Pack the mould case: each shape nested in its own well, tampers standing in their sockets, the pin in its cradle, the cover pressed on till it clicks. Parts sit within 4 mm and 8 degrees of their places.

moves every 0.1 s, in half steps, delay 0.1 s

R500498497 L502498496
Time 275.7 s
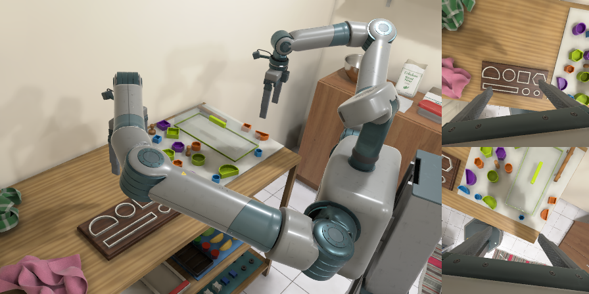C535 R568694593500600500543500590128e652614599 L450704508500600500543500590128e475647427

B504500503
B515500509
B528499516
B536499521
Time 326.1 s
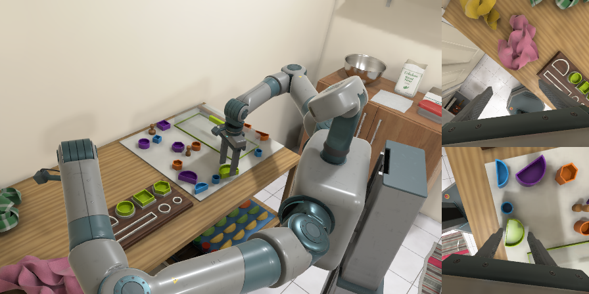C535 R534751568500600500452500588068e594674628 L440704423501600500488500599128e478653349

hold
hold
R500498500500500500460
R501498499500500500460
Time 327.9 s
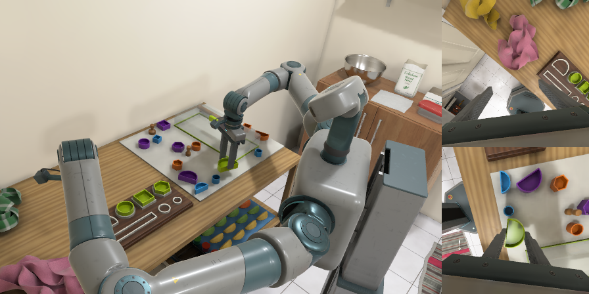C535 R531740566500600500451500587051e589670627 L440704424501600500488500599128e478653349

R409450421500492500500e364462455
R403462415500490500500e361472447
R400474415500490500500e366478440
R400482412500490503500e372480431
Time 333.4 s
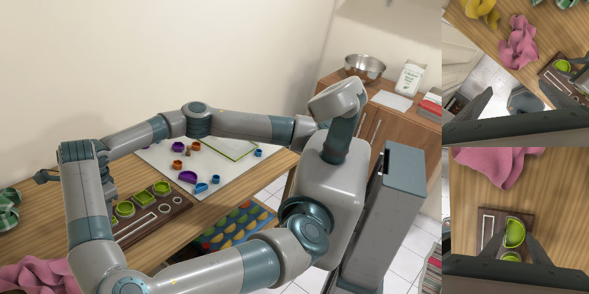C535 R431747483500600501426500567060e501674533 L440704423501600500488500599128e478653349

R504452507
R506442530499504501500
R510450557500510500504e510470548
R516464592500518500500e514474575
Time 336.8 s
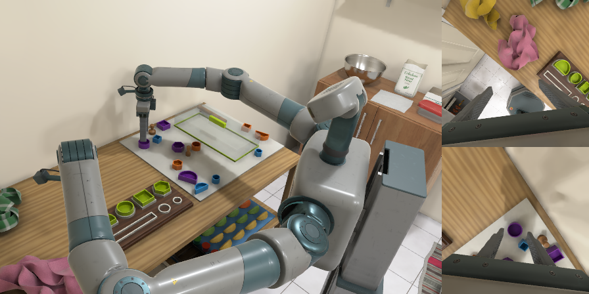C535 R447742601500600500496500600064e533672599 L440704423501600500488500599128e478653349

hold
hold
R503508500
R501520499
R501530499
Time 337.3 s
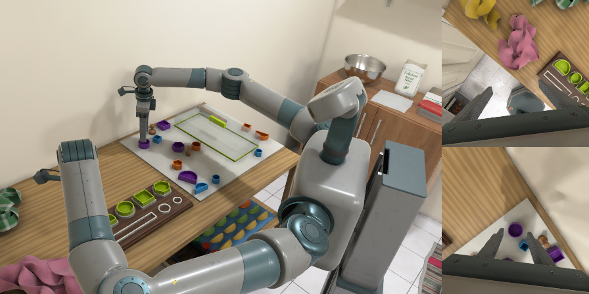C535 R447743601500600500495500600064e533672599 L440704423501600500488500599128e478653349

R501532499e492512491
R501528499e492512491
R501522499
R503518500
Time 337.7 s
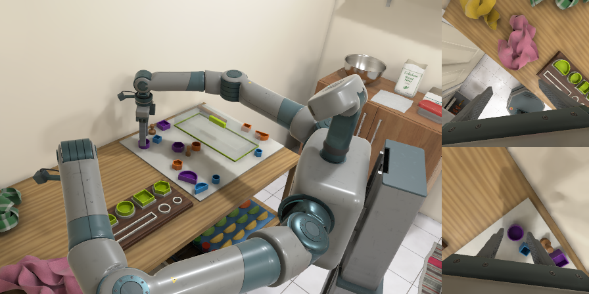C535 R447748601500600500495500600064e533674598 L440704423501600500488500599128e478652349

R503510500
hold
R503500500
hold
R503498500501500501460
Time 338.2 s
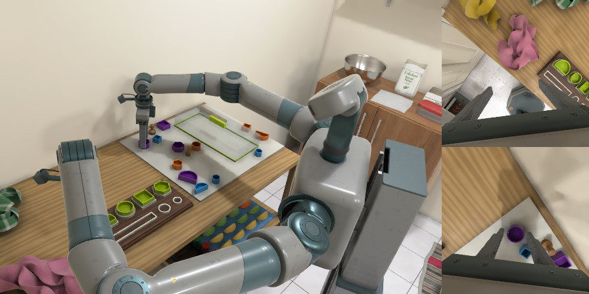C535 R447750601500600500495500600064e532675598 L440704423501600500488500599128e478652349

R503498500501500501460
R503498500500500500460
R503498500500500500490
R503498500500500500490
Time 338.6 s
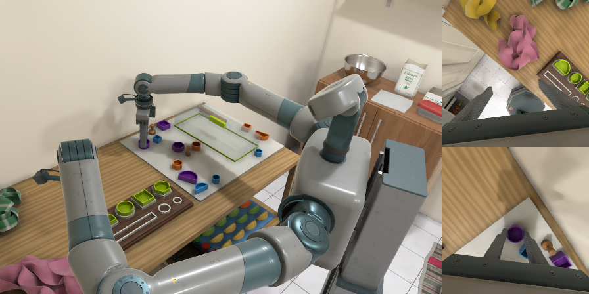C535 R447751601500600500495500600047e533675598 L440704423501600500488500599128e478652349

R503498500500500500490
hold
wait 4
R501470499
R503444497
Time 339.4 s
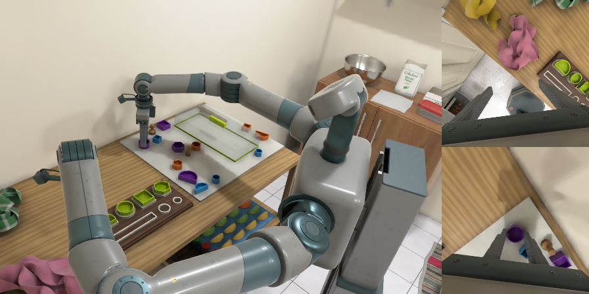C535 R447751601500600500496500600047e533675598 L440704423501600500488500599128e478652349

R502426487
R505430470
R503442436
R503456404e489472486
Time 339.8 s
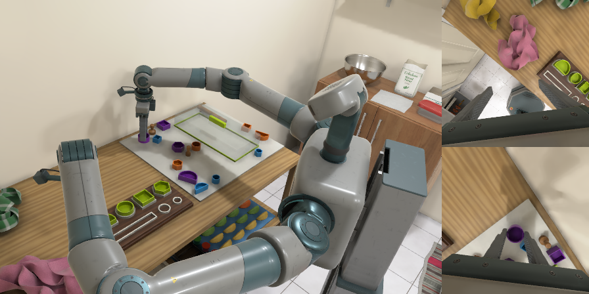C535 R447741599500600500496500600047e533670599 L440704423501600500488500599128e478652349

R503468378
R504474364
R504482359
R502484360
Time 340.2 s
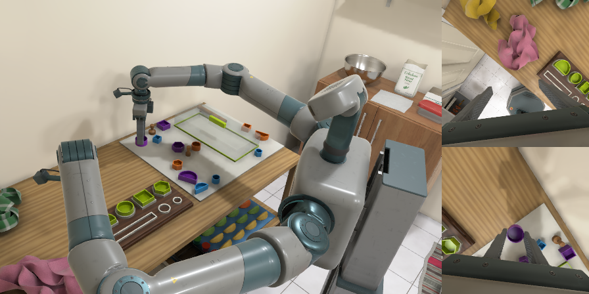C535 R447735581500600501496499600047e531666597 L440704423501600500488500599128e478652349

R502490360e460494455
R502492360e458492449
R504492359e455492444
R504494359e458496441
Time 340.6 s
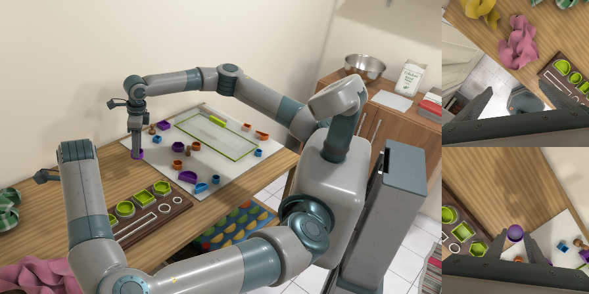C535 R447733557500600501496499600047e525664590 L440704423501600500488500599128e478652349

R504496359e454498434
R504498359e454498428
R504500359
R504502361
